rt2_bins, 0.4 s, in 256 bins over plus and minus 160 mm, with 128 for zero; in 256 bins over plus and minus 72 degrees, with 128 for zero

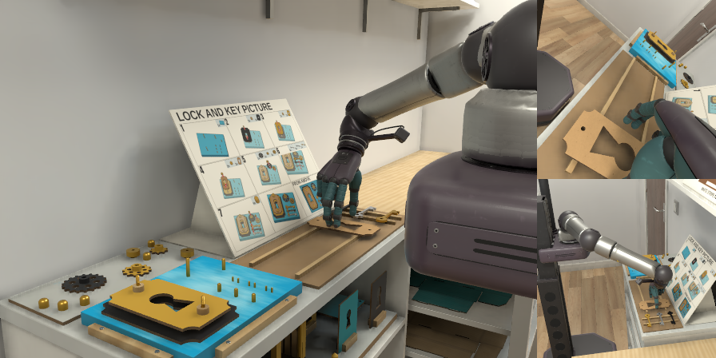R 441 -374 39, 0 2 -100, 0 100 2, 82, tips 15 -2 124, 23 95 126, 6 96 125, -10 40 66, -22 39 60. Base. Camera 7 582 346, 53 -82 -22, -84 -55 0

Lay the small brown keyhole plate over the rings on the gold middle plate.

0 129 129 128 128 128 128 36 128 128 128 128 128 128 128 128 128 128 128 128 128 128 128 128 128 128
